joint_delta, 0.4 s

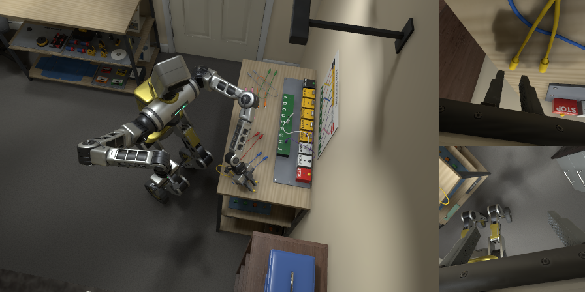R joints -7 126 31 107 -49 97 -148, 339 -318 335, 0 0 -100, 0 -100 0, 110. L joints 100 5 -127 85 -123 57 -75, 571 21 42, 64 6 -77, -9 100 0, 26. Torso joints 325. Base. Camera 836 -627 1634, -30 39 -87, 77 64 3

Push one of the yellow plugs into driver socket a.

L466492485481461486523500 B500500500
